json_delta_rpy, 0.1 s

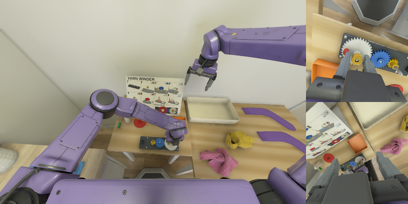R 520 -225 363, 0 0 -100, -42 -91 0, 94. L 325 -119 62, -1 0 -100, -8 100 0, 34. Base. Head 0 52. Camera 125 0 724, 62 0 -79, 0 -100 0

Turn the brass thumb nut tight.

{"left": {"position": {"x": 0.5, "y": 0.1, "z": 0.0}, "rotation": {"roll": 0.1, "pitch": 0.0, "yaw": 12.8}}}
